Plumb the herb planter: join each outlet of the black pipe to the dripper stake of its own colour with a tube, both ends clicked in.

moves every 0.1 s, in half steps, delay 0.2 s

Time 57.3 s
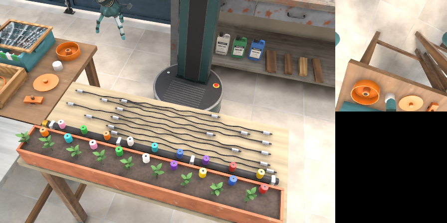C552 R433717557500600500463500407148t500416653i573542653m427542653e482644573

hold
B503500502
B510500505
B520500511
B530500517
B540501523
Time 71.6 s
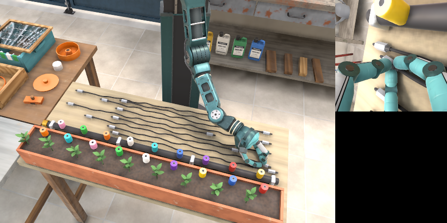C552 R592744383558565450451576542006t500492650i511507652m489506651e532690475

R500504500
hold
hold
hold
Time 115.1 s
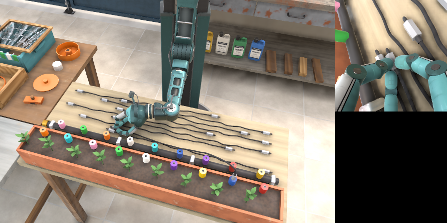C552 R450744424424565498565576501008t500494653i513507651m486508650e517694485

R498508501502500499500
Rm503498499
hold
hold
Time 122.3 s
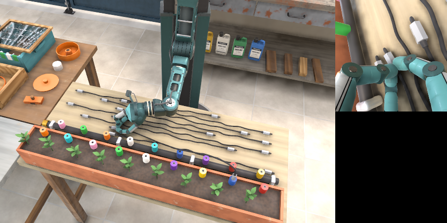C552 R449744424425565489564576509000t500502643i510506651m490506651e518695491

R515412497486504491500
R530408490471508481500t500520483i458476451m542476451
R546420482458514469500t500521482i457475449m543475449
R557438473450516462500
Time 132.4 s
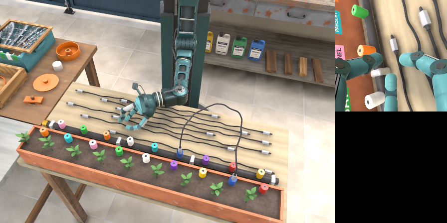C552 R460732422426565480562576517029t500477653i520511652m480512653e521697501

R444548481499500498500
R446546480
R461534487
R476520495
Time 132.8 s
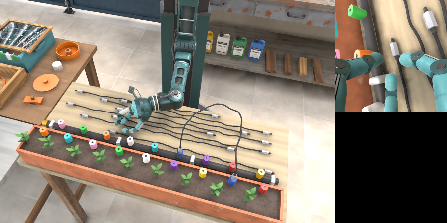C552 R454737420426565480562576517029t500477653i519511652m480512653e520696497

R489510498500502500500
R499506506500510500500
R504504512500516500500
R503502508500512500500
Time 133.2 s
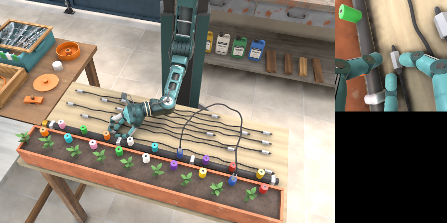C552 R448742418426565480563576516029t500477653i520511652m480512653e518695492

hold
R500500503502502499500
hold
Rm500500499
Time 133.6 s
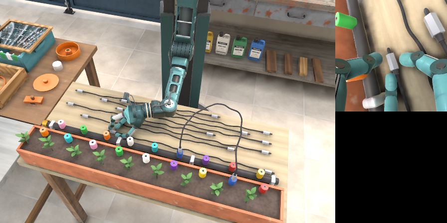C552 R448743420425565486564576511029t500477653i519511652m480511653e518695489

hold
R499502498500498500500
R494502495498492501500
R491504494498486501500
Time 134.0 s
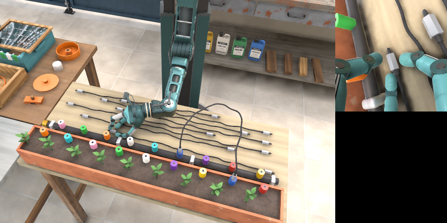C552 R448743420425565487564576511029t500477653i519511652m480511652e518695489

R494504495500490500500m500500501
Rt500503500i499499501m501499501
R499504498t500505498i497498499m502499499
R499506498t500514494i485492493m514492493
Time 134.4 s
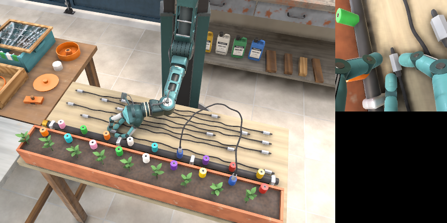C552 R447743419426565482563576515028t500477653i519511652m481511652e518695491

R500506500t500525486i471483480m529484480
R500502500t500525485i469482476m531482477
R500502500t500515491i474485479m526485480
Rt500510495i473484479m527484479
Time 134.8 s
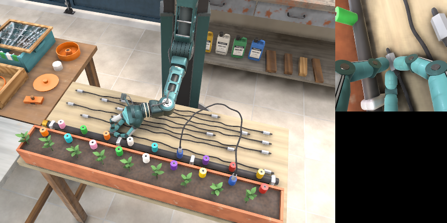C552 R447744419426565482563576515005t500493646i510506649m489506648e517695491

Rt500510494i472484477m528484477
Rt500511494i471483476m529483476
Rt500512493i470482474m530482475
Rt500513492i469482473m531482473
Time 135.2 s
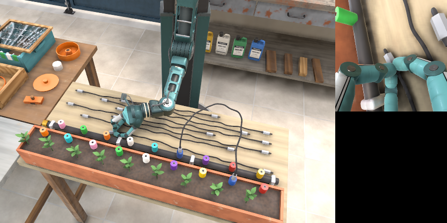C552 R447744419426565482563576515000t500499643i510506649m489506649e517695491

Rt500514490i467481470m533481471
Rt500515489i466481469m534481469
R500500500
R498478501t500516488i465480467m535480467
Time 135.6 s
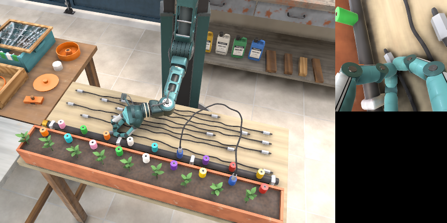C552 R447744419426565482563576515000t500500644i510506650m489506650e517695491

R498450501499500498500t500517487i464479465m536479465
R500422500493504493500
R502408496485510486500t500518486i463479462m537479462
R503414490472520476500i462478461m538478461
